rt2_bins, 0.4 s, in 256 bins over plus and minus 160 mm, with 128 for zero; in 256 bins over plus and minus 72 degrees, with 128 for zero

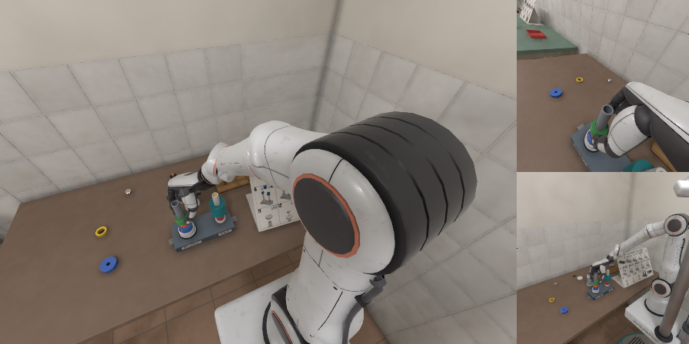R 473 206 136, -18 30 -94, 87 49 -1, 21, tips 20 38 177, 22 97 178, 9 64 89, -14 61 79, -31 59 72. Base. Camera 15 125 737, 64 -28 -71, -40 -92 0

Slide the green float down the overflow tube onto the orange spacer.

0 128 128 126 128 128 129 210 127 120 129 127 135 129 128 128 128 128 128 128 128 128 128 128 128 128
